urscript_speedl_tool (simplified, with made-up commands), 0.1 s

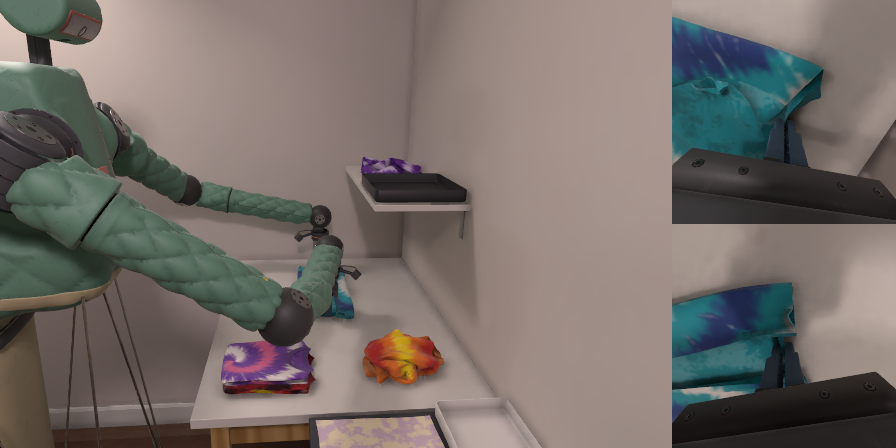R -12 678 1371, 0 100 0, 9 0 -100, 5. L -51 679 1749, 0 100 0, -10 0 99, 3. Base. Camera 1472, 1 27 96, 100 -2 0

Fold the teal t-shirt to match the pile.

right: speedl(in_tool([0.019, 0.012, -0.009, 0.00, 0.00, -0.17]), a=5)
right: rq_move(239)
left: speedl(in_tool([0.032, -0.013, -0.009, 0.00, 0.00, -0.17]), a=5)
left: rq_move(242)
set_base([0.000, 0.000, 0.00])
